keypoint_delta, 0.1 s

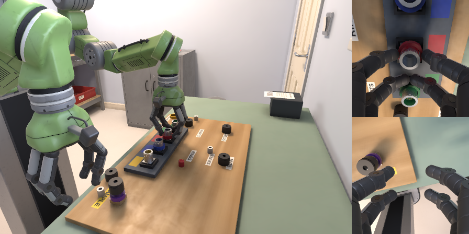R -186 266 314, 0 100 0, -56 0 -83, 40, tips 18 -28 147, 18 28 147, -18 28 147, -18 -28 146. L -27 322 625, 0 100 0, -93 0 37, 27, tips 18 21 146, 18 -22 146, -18 -8 142, -18 7 142. Base. Camera 374, -1 40 91, 100 2 0

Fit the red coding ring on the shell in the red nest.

R500500500498500496503500504t500500500i500500500m500500500r500500500 L501500499512499496487499505t500500500m500500500r500500500 B500500500
